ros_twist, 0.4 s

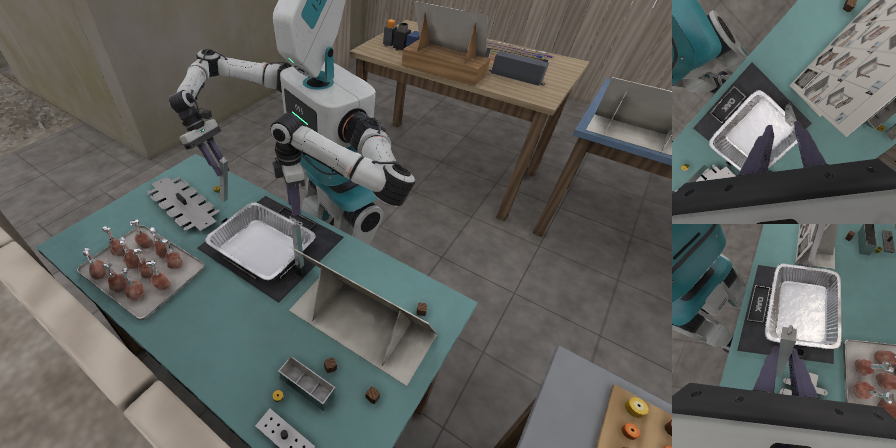R 417 -113 226, -16 44 -88, 95 32 -1, 19. L 340 270 299, 0 0 -100, 30 95 0, 38. Base. Camera 740 1065 1091, -40 -59 -70, -82 57 -1

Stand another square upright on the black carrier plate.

right_twist: {linear: {x: 0.111, y: 0.100, z: 0.010}, angular: {x: 0.63, y: 0.20, z: 0.01}}
right_gripper: {position: 0.000}
left_twist: {linear: {x: 0.000, y: 0.000, z: 0.000}, angular: {x: 0.00, y: 0.00, z: 0.00}}
left_gripper: {position: 0.038}
cmd_vel: {linear: {x: 0.000, y: 0.000}, angular: {z: 0.000}}
